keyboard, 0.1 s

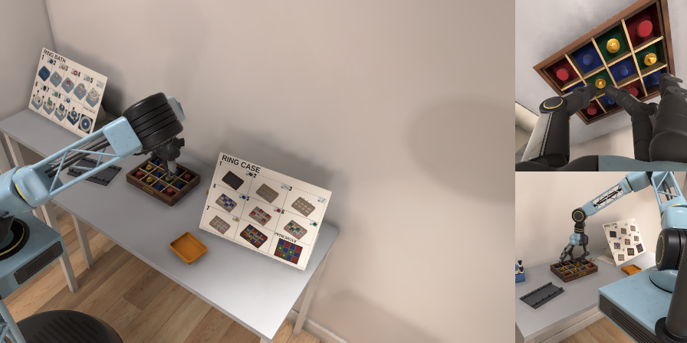R -240 1112 1239, -2 100 4, -46 -5 88, 12, tips 0 -19 176, 30 104 172, 0 16 178, -30 103 172. Camera 1987, 7 65 75, 99 -11 0

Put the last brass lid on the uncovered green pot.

> r7 s1 z2 index 0 2 -2 ring 0 3 -2
